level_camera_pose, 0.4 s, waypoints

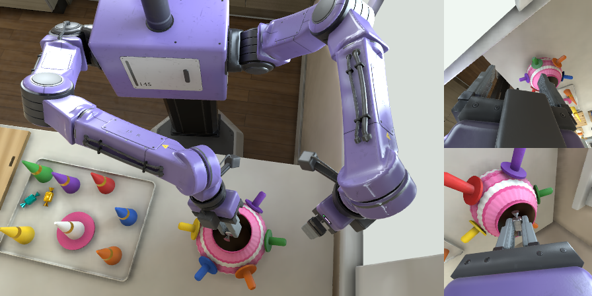R 9 752 117, 31 88 -35, 88 -41 -25, 20. L 195 634 124, 0 100 0, -80 0 -60, 94. Base. Camera 927, -1 93 38, 100 1 0
R502688279531588465588459475020 L549658281500600500420500440094 B500500500

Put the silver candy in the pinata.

R506699275531588465588460475028
